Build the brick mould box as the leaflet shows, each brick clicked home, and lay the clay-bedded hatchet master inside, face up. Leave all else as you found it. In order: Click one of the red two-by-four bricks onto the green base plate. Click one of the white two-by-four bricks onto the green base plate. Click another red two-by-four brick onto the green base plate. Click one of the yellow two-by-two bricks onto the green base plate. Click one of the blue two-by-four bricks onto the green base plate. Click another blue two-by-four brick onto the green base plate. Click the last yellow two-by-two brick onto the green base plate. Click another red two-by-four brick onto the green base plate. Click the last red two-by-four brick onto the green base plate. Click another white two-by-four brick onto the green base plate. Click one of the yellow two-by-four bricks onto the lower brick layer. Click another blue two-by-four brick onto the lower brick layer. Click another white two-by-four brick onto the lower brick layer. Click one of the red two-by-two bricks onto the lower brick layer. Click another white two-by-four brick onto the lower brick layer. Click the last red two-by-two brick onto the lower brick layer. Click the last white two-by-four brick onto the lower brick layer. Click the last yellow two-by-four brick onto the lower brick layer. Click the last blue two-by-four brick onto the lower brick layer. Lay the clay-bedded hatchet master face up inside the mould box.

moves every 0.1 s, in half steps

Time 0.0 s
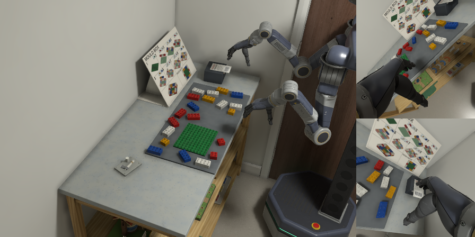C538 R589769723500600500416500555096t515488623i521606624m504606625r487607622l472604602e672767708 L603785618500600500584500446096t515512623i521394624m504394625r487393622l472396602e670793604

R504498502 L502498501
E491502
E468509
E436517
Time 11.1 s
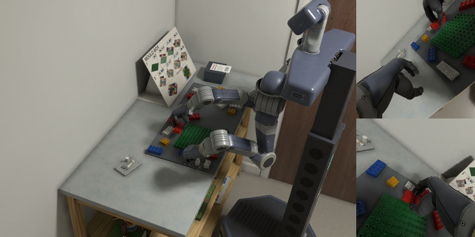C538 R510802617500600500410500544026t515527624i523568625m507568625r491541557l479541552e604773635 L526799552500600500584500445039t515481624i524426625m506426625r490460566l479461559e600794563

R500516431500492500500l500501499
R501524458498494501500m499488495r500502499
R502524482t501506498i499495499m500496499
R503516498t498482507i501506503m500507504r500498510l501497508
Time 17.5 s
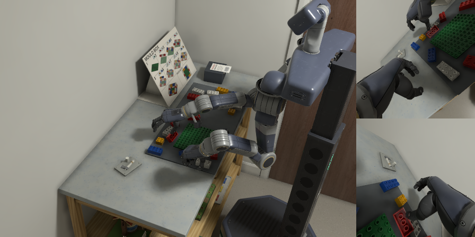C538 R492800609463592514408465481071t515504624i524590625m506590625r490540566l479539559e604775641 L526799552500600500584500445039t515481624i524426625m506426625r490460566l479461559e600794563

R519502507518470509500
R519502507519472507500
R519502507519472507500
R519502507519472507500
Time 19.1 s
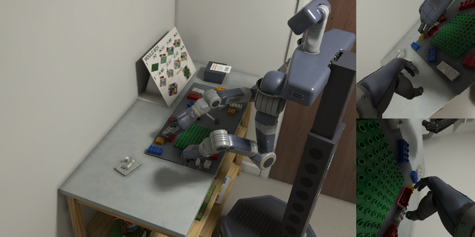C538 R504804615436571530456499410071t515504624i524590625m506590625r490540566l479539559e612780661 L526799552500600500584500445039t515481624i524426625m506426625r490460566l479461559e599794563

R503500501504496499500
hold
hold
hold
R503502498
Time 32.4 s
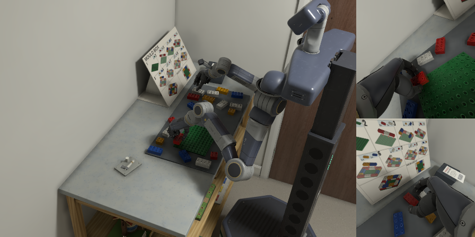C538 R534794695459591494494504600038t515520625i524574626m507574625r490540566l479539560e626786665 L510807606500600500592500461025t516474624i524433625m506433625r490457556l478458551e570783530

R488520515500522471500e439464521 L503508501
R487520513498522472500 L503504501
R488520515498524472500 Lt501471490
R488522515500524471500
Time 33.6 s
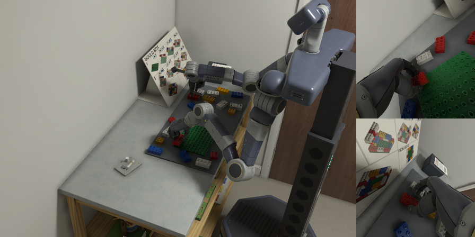C538 R529806701500600500531500595038t515520625i524574626m507574625r490540566l479539560e599766667 L510808606500600500592500461026t515474624i524433625m506433625r490457556l478458551e572783530

R503504501
hold
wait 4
R504498502
hold
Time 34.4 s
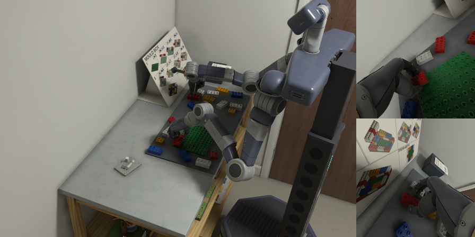C538 R530807701500600500531500595038t515520625i524574626m507574625r490540566l479539560e599766667 L510808606500600500592500461026t515474624i524433625m506433625r490457556l478458551e571783530

hold
hold
L504500502500498500500t503474492i498514496m500512496
L504502507t503477493i498512497m500511496
L503504505500498500500t502479494i498511497m499510497
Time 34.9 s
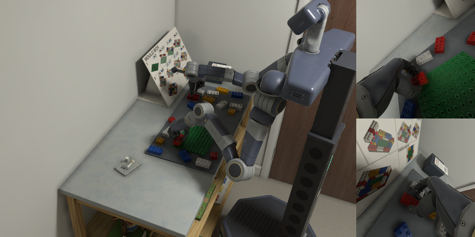C538 R530807701500600500531500595038t515520625i524574626m507574625r490540566l479539560e599766667 L510808606500600500592500461026t515474624i524433625m507433625r490457556l478458551e571783531

L503506501t502480494m499509496
L503506501t502481495i498510497m499509497
L503504501i499510497
L499502503t502479494i499511497
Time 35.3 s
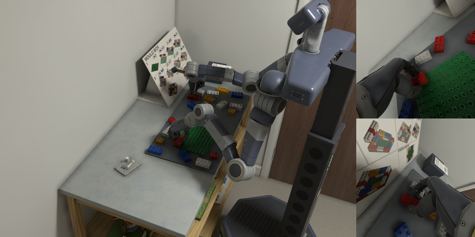C538 R530807701500600500531500595038t515520625i524574626m507574625r490540566l479539560e599766667 L511810607500600500592500462026t515475624i523433625m506433625r490457556l478458551e572784531

L499500506t502478493m500509496
L506500501
R503500501 L511500495
L506500494t503477493i498512496m499511496
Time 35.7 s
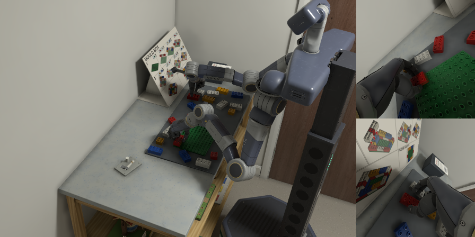C538 R530807701500600500531500595038t515520625i524574626m507574625r490540566l479539560e599766667 L511810607500600500592500462026t515474624i524433625m507433625r490457556l478458551e573784532

L497500492t503474491i498514495m499513495
L498500497t503472490i498515495m499514495
L502502503t503471490
L503502505
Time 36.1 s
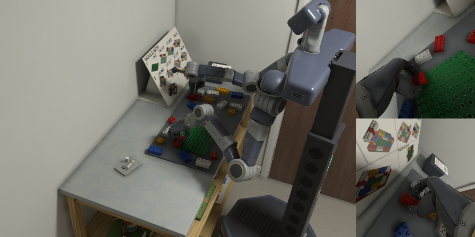C538 R530807701500600500531500595038t515520625i524574626m507574625r490540566l479539560e599766667 L510810606500600500593500462026t515474624i523433625m506433625r490457556l478458551e573784531

hold
Lm500513495
hold
L504504502
L504508502
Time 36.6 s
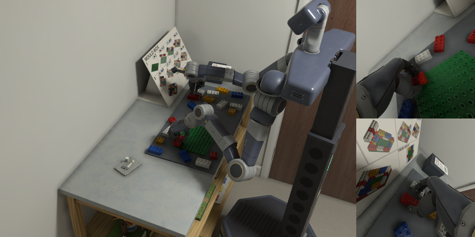C538 R530807701500600500531500595038t515520625i524574626m507574625r490540566l479539560e599766667 L510810606500600500593500462026t515474624i523433625m506433625r490457556l478458551e573784532

L503514501
L503520501
L503524501
hold
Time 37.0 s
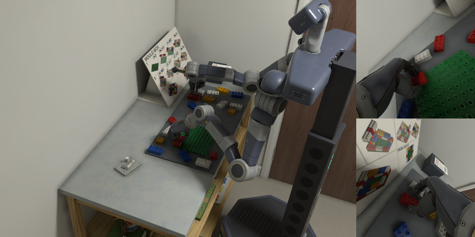C538 R530807701500600500531500595038t515520625i524574626m507574625r490540566l479539560e599766667 L510811606499600501593501462025t515474624i523434625m506434624r490457556l478458551e574784532

hold
L503508501t502478493i499511497m500510497
L503496501t501492498i500504499m500503499
L503494501t500501500i500499500m500499500
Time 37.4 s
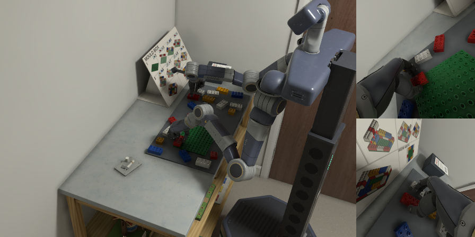C538 R529807701500600500531500595038t515520625i524574626m507574625r490540566l479539560e599766667 L510811607501600500592499462027t515476624i524433625m507433625r490457556l478458551e573784532

L503492501t500502500i500498500m500498500
L503476498t500502500i500497500m500497500e485492496
L504462495t500503500i500496500m500496500e475488495
L503472498t500504500i500496500m500496500r500502504l501502502
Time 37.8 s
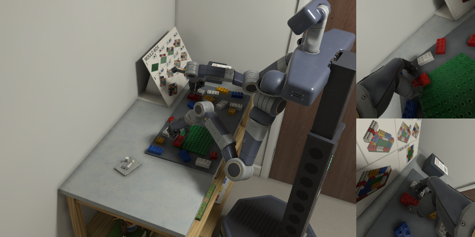C538 R530807701500600500531500595038t515520625i524574626m507574625r490540566l479539560e599766667 L510805606500600500593500462035t515479624i524429625m507429625r490457556l478458551e570783531

Lt500503500r500501504l501502506
Lt500501500i500498500m500498500r500502507l500501504
Lt500494500i500503500m500503500r500501507l500501506
Lt500494500
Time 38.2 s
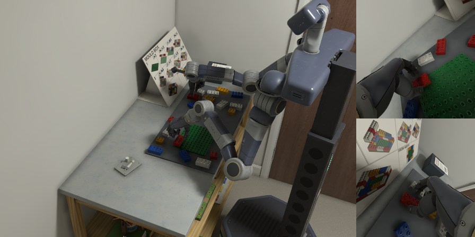C538 R530807701500600500531500595038t515520625i524574626m507574625r490540566l479539560e599766667 L510805606500600500592500462034t515478624i524429625m507429625r490460564l479461558e569783531

Lt500495500i500504500m500504500
Lt500496500i500504500m500504500
Lt500496500i500504500m500504500
Lt500496500i500504500m500504500
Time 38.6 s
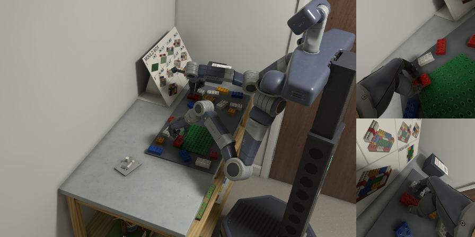C538 R530807701500600500531500595038t515520625i524574626m507574625r490540566l479539560e599766667 L510805606500600500592500462023t515472624i524434625m507434625r490460566l479461560e569783531

Lt500496500i500504500m500504500
Lt500496500i500504500m500504500
Lt500496500i500504500m500504500
Lt500496500i500504500m500504500
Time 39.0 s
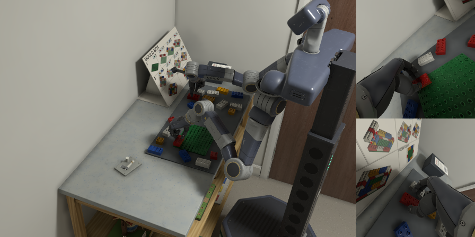C538 R530807701500600500531500595038t515520625i524574626m507574625r490540566l479539560e599766667 L510805606500600500592500462013t516467624i524439625m506439625r490460566l479461560e569783531

Lt499496500i500504500m500504500
Lt499496500i500504500m500504500
Lt500496500i500504500m500504500
Lt500495500i500505500m500504500
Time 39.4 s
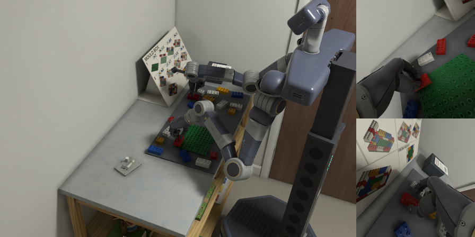C538 R530807701500600500531500595038t515520625i524574626m507574625r490540566l479539560e599766667 L510805606500600500592500462003t515462624i524444625m507444625r490460566l479461560e569783531

Lt500495500i500505500m500504500
Lt500495500i500505500m500504500
Lt500497499i499502500m500501500
L502504499t501488496i498506498m499505498r500500498l500499498
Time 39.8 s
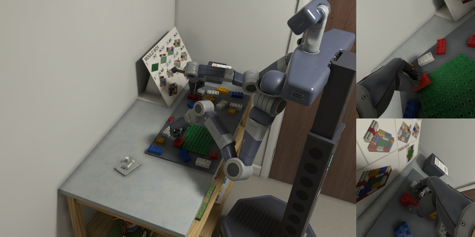C538 R530807701500600500531500595038t515520625i524574626m507574625r490540566l479539560e599766667 L510805606500600500592500462000t515458624i523448626m506447625r490460566l479461559e569783531

L502510499t502478490i497511495m499510495r500500497l501500497
L503516501t503476489i497512495m499511494r500500497l501499497
L504524499t502486494i499507497m500506497r500500497l501499497
L504530499t501496498i500501499m499501499r500500497
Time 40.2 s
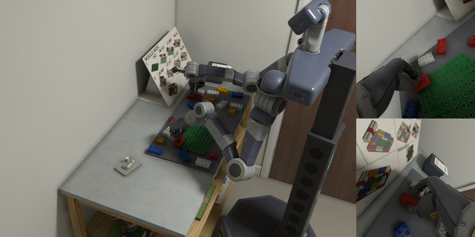C538 R530807701500600500531500595038t515520625i524574626m507574625r490540566l479539560e599766667 L510806606498600501593502462000t514456623i523451625m507449624r490460562l479460555e571783531

L504534499t500499499i501499500m499499500r500500497l500500498
L508534502497500495500r500500497l500500498
Li501498501m500499501r500499499
Lt501497499l500499500
Li501497502l500500501
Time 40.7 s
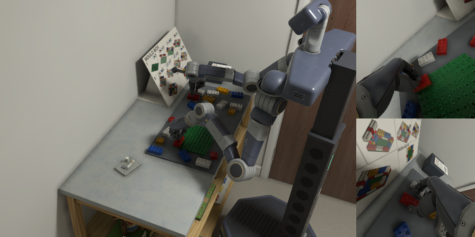C538 R530807701500600500531500595038t515520625i524574626m507574625r490540566l479539560e599766667 L509807606497600502593503463000t514458624i523452623m505449624r490459559l479459554e572784531

L507528500r500500501
L506510501
L501492502t500498499i501496501
L496478508499504498500t500504500i502491502m500494501r500500502l500500502
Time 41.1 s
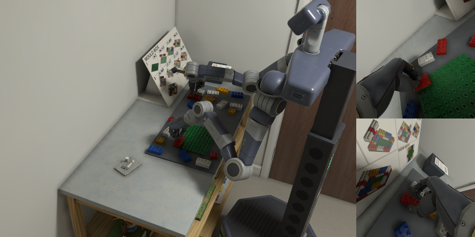C538 R529807701500600500531500595038t515520625i524574626m507574625r490540566l479539560e599766667 L509805606500600500592500462000t514457623i524448625m506448625r490459560l479460554e570783532

L491468516500506500500t500516501i502484502m501485501r500501503l501501503
L480472535500510500500t500523501i501482501m500481501r500502503l501502503e438472512
L469484554500514500500i500486500m500484500r500501503l500501503e426466523
L462494566500518500500i499491499e430468532
